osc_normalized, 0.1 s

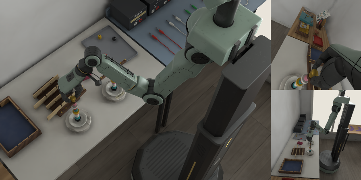R 454 364 255, -1 0 -100, 40 92 0, 8, tips 14 37 149, 25 75 151, 8 53 85, -13 50 75. Base. Camera -325 785 1726, 35 -38 -85, -71 -70 2

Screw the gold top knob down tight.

[0.000, 0.000, 0.000, 0.000, 0.000, 0.000, 1.00, 0.000, 0.000, 0.000, 0.000, 0.000, 0.000, 0.000, 0.000, 0.000, 0.000, 0.000, 0.000, 0.000, 0.000, 0.000]
